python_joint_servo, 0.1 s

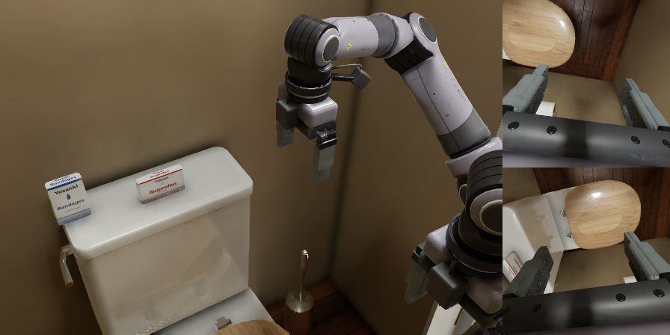R joints -9 130 32 86 -50 108 -162, 359 -405 264, 0 0 -100, 0 100 0, 94. L joints 146 -15 -124 42 -21 105 -131, 401 -43 291, 0 0 -100, 0 100 0, 94. Torso joints 214. Camera 774 152 835, -37 -66 -65, -87 49 0
right.servo_j([-0.154, 2.266, 0.559, 1.507, -0.868, 1.888, -2.831])
right.gripper.move(0.094)
left.servo_j([2.550, -0.258, -2.162, 0.741, -0.366, 1.838, -2.283])
left.gripper.move(0.094)
torso.move(0.214)

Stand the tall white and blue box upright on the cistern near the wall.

right.servo_j([-0.148, 2.249, 0.552, 1.500, -0.866, 1.878, -2.817])
left.servo_j([2.550, -0.258, -2.162, 0.740, -0.366, 1.838, -2.283])
